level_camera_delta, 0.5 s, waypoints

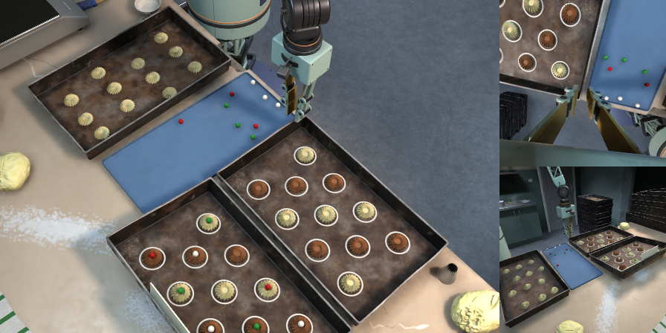R 131 1152 922, 1 100 -2, -71 2 70, 23. Base. Camera 2111, 1 84 54, 100 -1 0

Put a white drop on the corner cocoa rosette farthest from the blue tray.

R453525568502506501500 B500500500
